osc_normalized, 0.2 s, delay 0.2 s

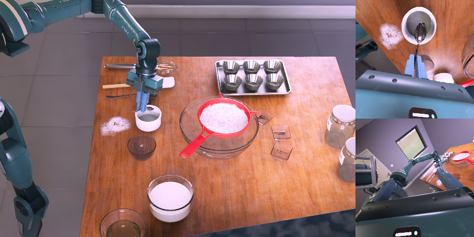R 382 -78 491, -26 96 -7, 91 22 -35, 110. L 414 428 115, 8 -26 -96, 96 27 1, 6. Camera 1490 -530 1442, -50 52 -69, 72 70 1

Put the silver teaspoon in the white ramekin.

[0.000, 0.000, 0.000, 0.000, 0.000, 0.000, -1.00, -0.008, 0.007, -0.091, 0.017, 0.012, -0.001, 1.00]
